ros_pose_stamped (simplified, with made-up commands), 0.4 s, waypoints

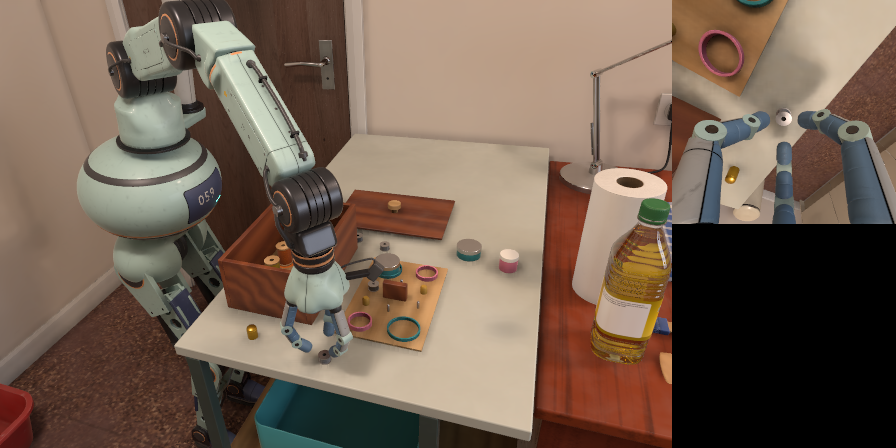R 529 -377 843, 1 0 -100, 4 -100 0, 35, tips 0 -26 146, 22 13 146, -22 13 147. Base. Camera 794 -932 1426, -33 79 -52, 94 34 -7
pose: {position: {x: 0.5289, y: -0.3773, z: 0.8433}, orientation: {x: -1.000, y: -0.018, z: -0.004, w: 0.000}}
gripper: {position: 0.0351}
thumb: {thumb_x: 0.0000, thumb_y: -0.0258, thumb_z: 0.1463}
index: {index_x: 0.0221, index_y: 0.0126, index_z: 0.1463}
middle: {middle_x: -0.0220, middle_y: 0.0129, middle_z: 0.1465}
base: {forward: 0.0000, left: 0.0000, turn_left: 0.000}

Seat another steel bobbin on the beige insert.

pose: {position: {x: 0.5289, y: -0.3769, z: 0.8319}, orientation: {x: -1.000, y: -0.022, z: -0.001, w: 0.001}}
gripper: {position: 0.0341}
thumb: {thumb_x: 0.0000, thumb_y: -0.0238, thumb_z: 0.1463}
index: {index_x: 0.0202, index_y: 0.0116, index_z: 0.1462}
middle: {middle_x: -0.0201, middle_y: 0.0115, middle_z: 0.1466}
base: {forward: -0.0002, left: 0.0000, turn_left: 0.000}
